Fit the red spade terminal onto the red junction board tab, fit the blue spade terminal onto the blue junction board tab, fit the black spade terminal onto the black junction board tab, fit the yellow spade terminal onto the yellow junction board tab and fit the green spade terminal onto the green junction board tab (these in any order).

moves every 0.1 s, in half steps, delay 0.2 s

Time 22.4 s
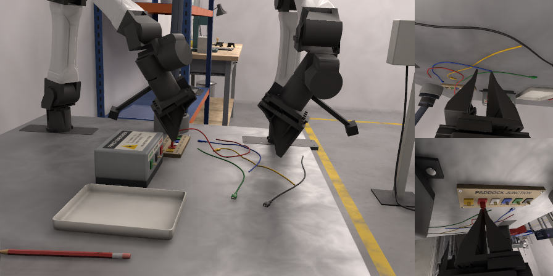C517 R483574480546587516476494597003 L541569450452587514469498405024

R358616564526502571500
R375604553523502563500
R390594544521502554500
R408580535517504545500
R431562528512502536500
R452550519509502525500
R472528509507502515500
R496504501500500503500
R517476492495500491500
R532454483491500482500
R535450483490498480500
R534450482
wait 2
R518474491494500489500
R506492498499500498515
R503496498499500498500
hold
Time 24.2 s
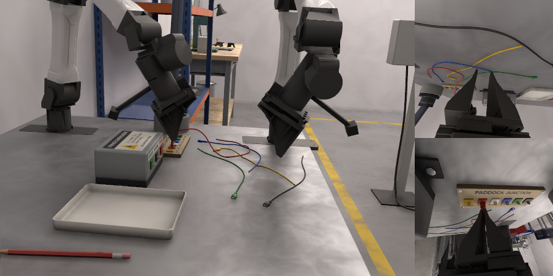C517 R485572480549586516476496597007 L541569450452587514469498405024

R504496499
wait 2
R499494498500500500500
R485484494498496504497
R474472492496492508500
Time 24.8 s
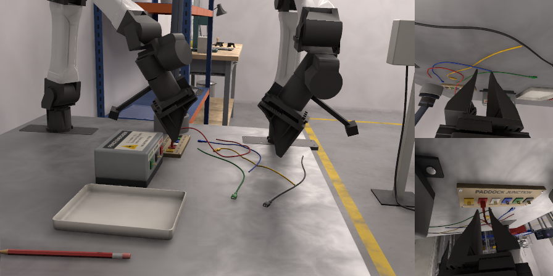C517 R485572479549586515476496597018 L541569450452587514469498405024

R475470494496486511500
R486478498497482512500
R494484502498480514500
R504490505499478516500
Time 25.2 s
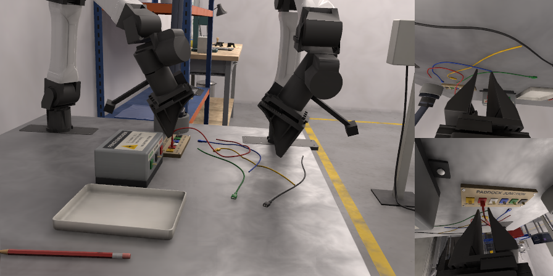C517 R481568479543589518469496595015 L541569450452587514469498405024

R529492511499470516500
R558492516499462516500
R589492517499458516500
R609494517499458516500
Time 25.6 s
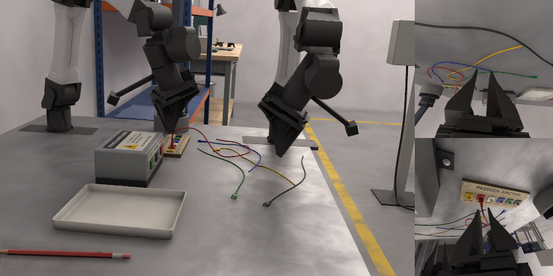C517 R487566481530592524452493588015 L541569450452587514469498405024

R615500515499458516500
R609508514501462517500
R587520514501466517500
R561530514502472516500
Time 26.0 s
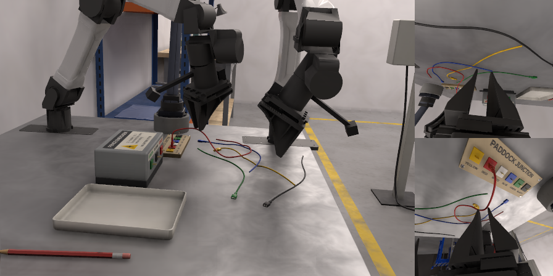C517 R504565483518594528436489576015 L541569450452587514469498405024

R530534512501480514500
R513530507500486510500
R505520504
R503512500
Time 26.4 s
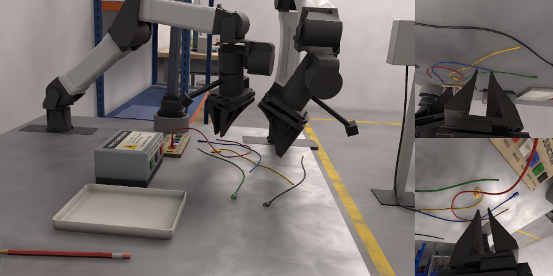C517 R512569485506595531428483567015 L541569450452587514469498405024

R503506500500498500500
hold
hold
R502508493498506494500
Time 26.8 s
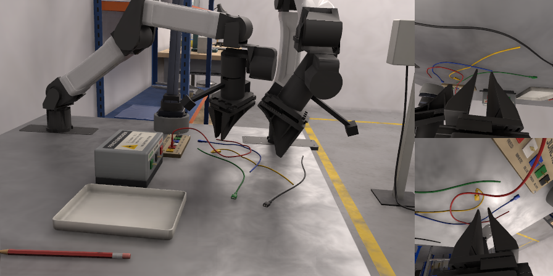C517 R512570485505595531427483566015 L541569450452587514469498405024

R501514489499516488500
R500520490498524481500
R501522489498532474500
R501524489498534471500
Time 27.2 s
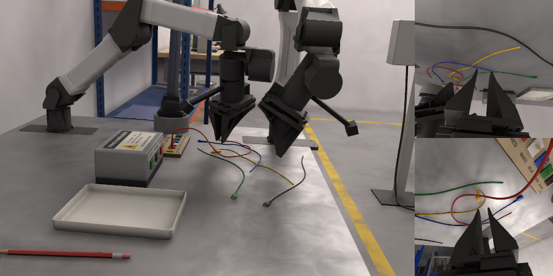C517 R512573484512595529431487571015 L541569450452587514469498405024

R503526490496534472500
R501526494498524481500
R497522500
R496516501
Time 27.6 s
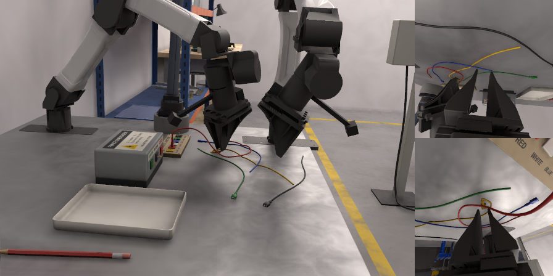C517 R513578482532592523444498583015 L541569450452587514469498405024

R496516501502502499500
hold
hold
R496500498500500500500
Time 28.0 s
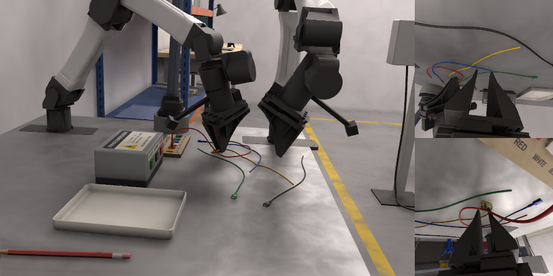C517 R513578482535591523446500584015 L541569450452587514469498405024

R495486494
R494490495
R495496496
R499506498
R499514498
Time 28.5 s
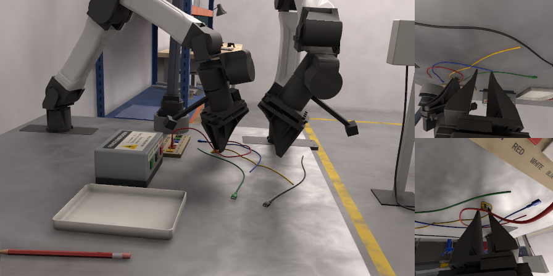C517 R512577481534591523446499584015 L541569450452587514469498405024

R499514498
R499514498500500500500
hold
hold
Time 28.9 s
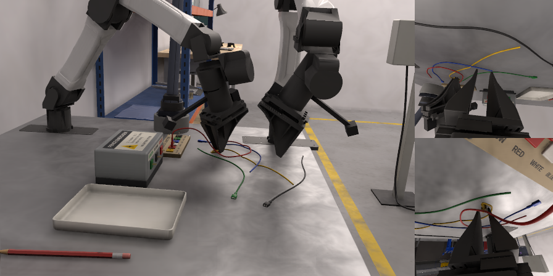C517 R512578481535591523446499584015 L541569450452587514469498405024

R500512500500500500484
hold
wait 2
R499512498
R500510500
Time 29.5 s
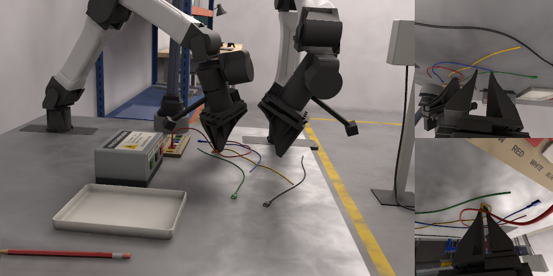C517 R512578482535591523446500584008 L541569450452587514469498405024

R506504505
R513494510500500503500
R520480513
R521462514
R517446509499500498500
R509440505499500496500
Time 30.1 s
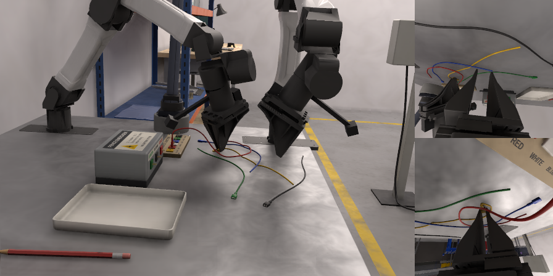C517 R514576483534591523446499584008 L541569450452587514469498405024

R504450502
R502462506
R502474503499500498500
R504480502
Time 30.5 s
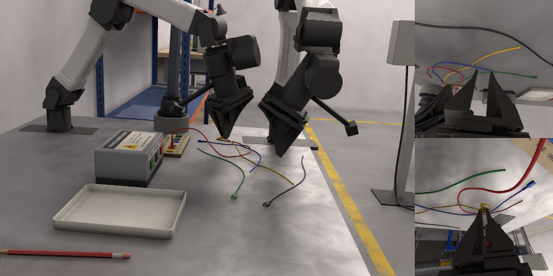C517 R515568484535591523446499584009 L541569450452587514469498405024

hold
hold
hold
L498512501500502497500
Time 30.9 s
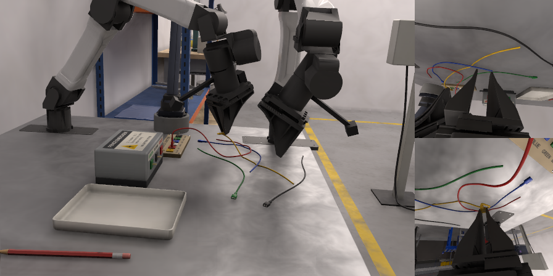C517 R516567484535591523446499584008 L541569450452587514469498405024

L497522502502502496500
L495532504501502494500
L496540501500504493500
L496546501498504491500
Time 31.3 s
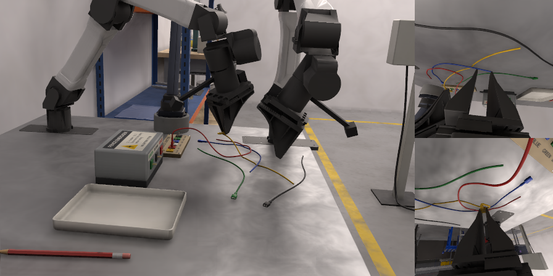C517 R516567484535591523446499584008 L541571450453587514468498405024

L496546501500506490500
L497538502
L498526501
hold
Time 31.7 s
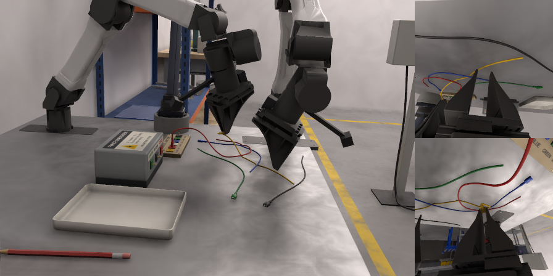C517 R516567484535591523446499584008 L540578450458589515465499406024

L500512503502500499476
hold
hold
hold
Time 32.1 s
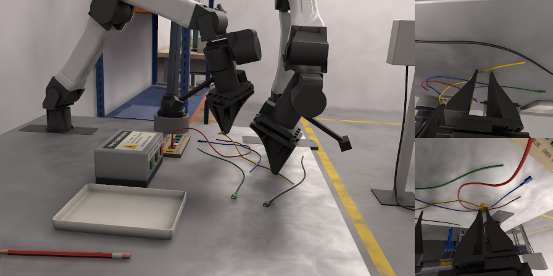C517 R516567484535591523446499584008 L540579450458590514465499406011

hold
hold
hold
hold
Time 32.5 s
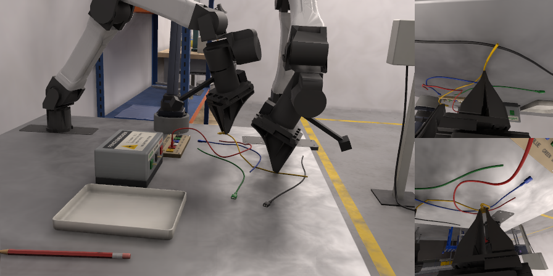C517 R516567484535591523446499584008 L540579450458590514465499406000

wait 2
R505492506502492496500 L496504498502502499500
R507492512505482496500 L493494490502504499500
R510488523507470492500 L488488484502506499500
R512484526508464491500 L485486477502508499500
R513486530510458490500 L482484471502510499500
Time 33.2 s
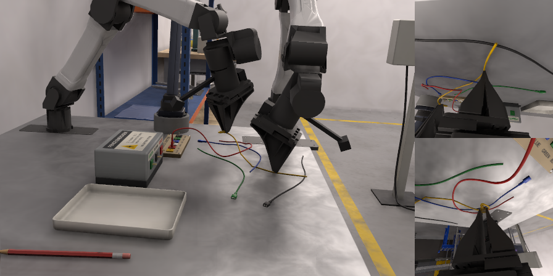C517 R517565486535589529437499577008 L538578449459590517463501407000

R514488532511454489500 L481486469502510499500
R514492535510452487500 L481488472502510499500
R514494537512454486500 L481492472500510497500
R512498539511456489500 L483496468500508497500
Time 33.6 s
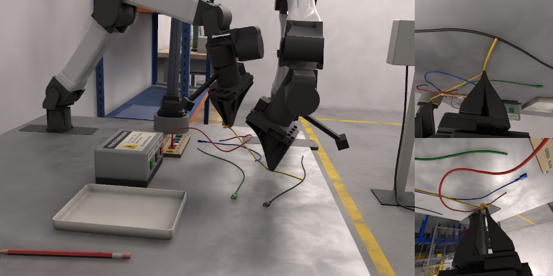C517 R519563490532586540421501561008 L536576446460589521459503409000

R510500540514460492500 L485498464498508497500
R508502540515464493500 L488500461496508498500
R504504542515468496500 L490500460
R502504542513476497500 L491502459489506499500
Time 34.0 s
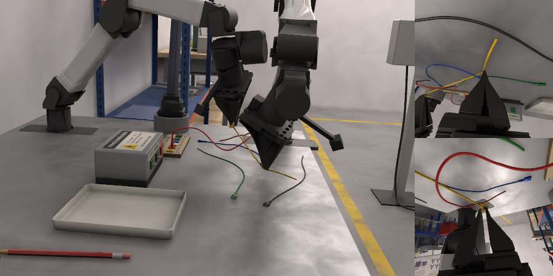C517 R521563492528583549409506541008 L533575444462588528455508411000

R499502541513482500500 L493502458
R498500540514490502500 L496502458487504500500
R498502540
L497502460484504499500
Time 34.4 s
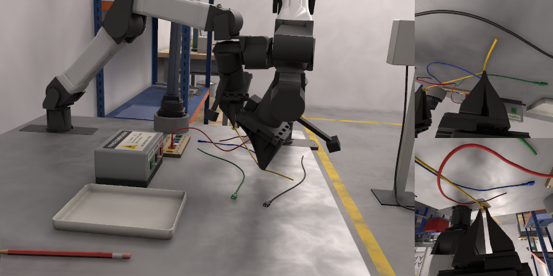C517 R523564493525582552406509532008 L531575444463588530454511412000

hold
R492500539
hold
hold
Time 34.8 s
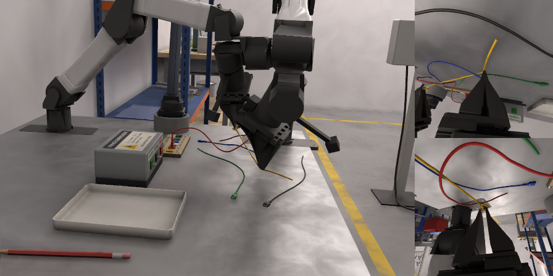C517 R523564493525582552406509532008 L531575444463587531453512412000

hold
hold
hold
hold
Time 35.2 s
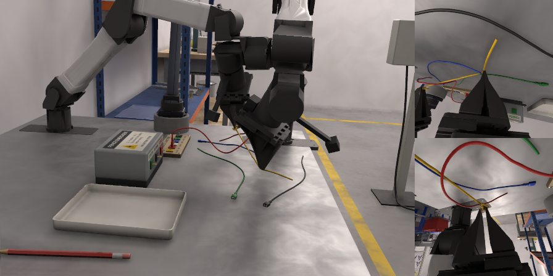C517 R523564493525582552406509532008 L531575444463587531453512412000

hold
hold
hold
hold
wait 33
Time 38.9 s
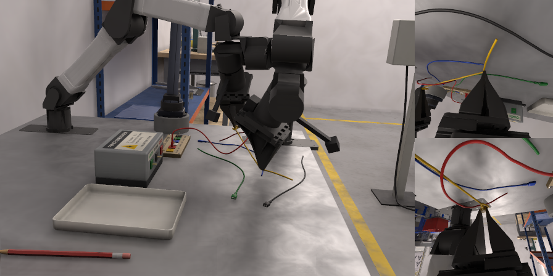C517 R523564493525582552406509532008 L531575443463588531453511412000

hold
hold
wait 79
R488486507502500499500 L501500484493500500500
R480472480491502495500 L504498505501498502500
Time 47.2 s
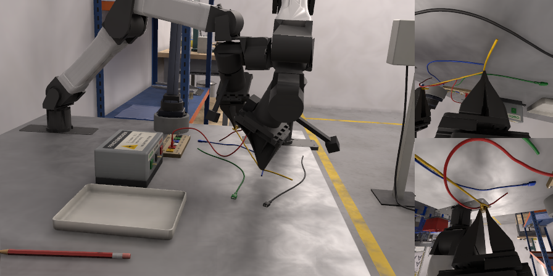C517 R523564493525582552406509532008 L531575443463588531453511412000

R472452471484502492500 L504500512501498502500
R474438472480500487500 L504500515502498503500
R478430474479502486500 L503500513
R482430476477502487500 L501500512502498503500
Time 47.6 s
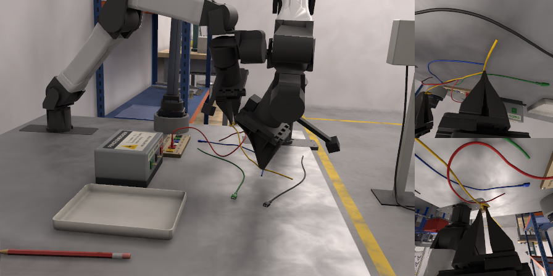C517 R519558489530585544406517531008 L532575446462586533454513412000

R488426481476502488500 L501500512
R491424485476502488500 L500502513502498503500
R493422488476502488500 L500500513502498503500
R498420491477500487500 L500500513502498503500
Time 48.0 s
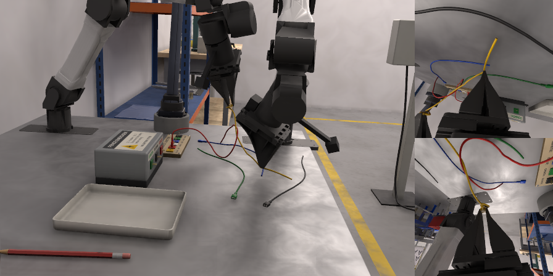C517 R517547486535587534408526530008 L532575447461586533455514412000

R501426492480500487500 L501500512502500503500
R501434492481500489500 L502500509
R501446492485500491500 L502500506501500502500
R501458494490500493500 L500500503
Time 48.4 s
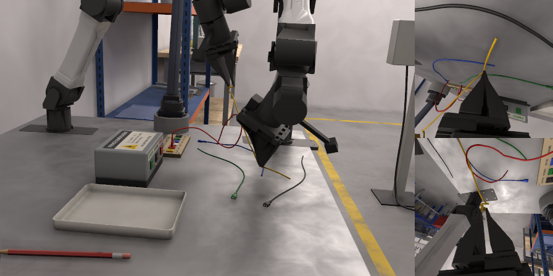C517 R517536484541588523410535527008 L532575450459584535455515412000

R499470498
R500478503496498495500
hold
hold
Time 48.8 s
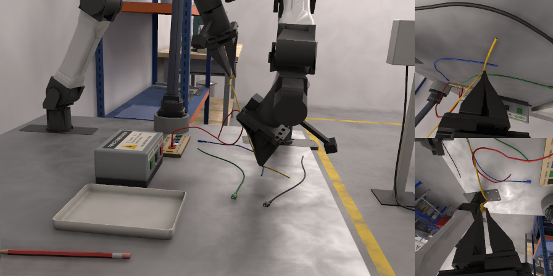C517 R518533483543588519411538525008 L531575451459584536455516412000

hold
hold
hold
hold
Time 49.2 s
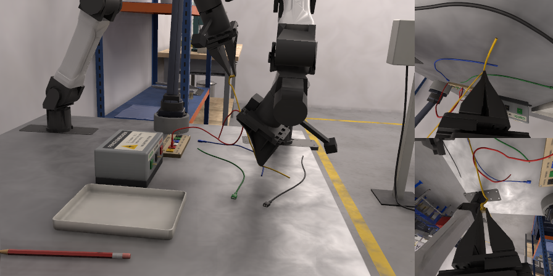C517 R518533483543588519411538525008 L531575451459584536455516412000

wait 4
R491496515502498496500 L491496492495500504500
R482506526508498494500 L479492483492500506500
R482520539515498493500 L471490475488500507500
R490530546520496493500 L463490468485500509500
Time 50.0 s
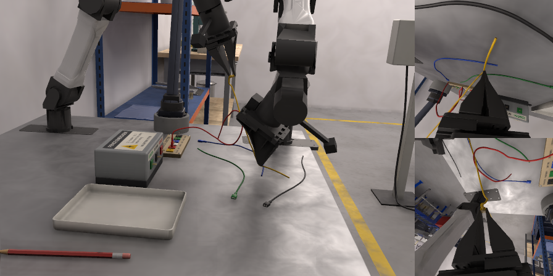C517 R516533484544588520411539525008 L530575450457583536455514412000

R502538549521496491500 L459490463483500511500
R511544547521496491500 L460490460483498511500
R520552543522496493500 L458490459483498511500
R528558536522496493500 L460492460483498511500
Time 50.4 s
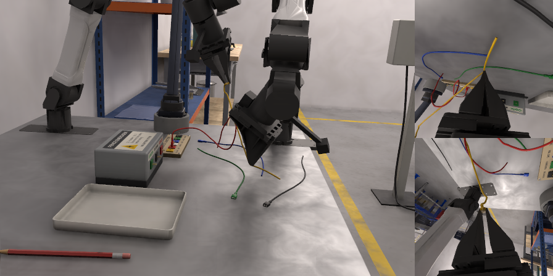C517 R516540491547583530412539528008 L524573446453583530455506411000

R528554524522496493500 L462492464483500511500
R525550513520498493500 L467492467485500509500
R520540510516498495500 L472492471486500508500
R514532512513498497500 L481492475
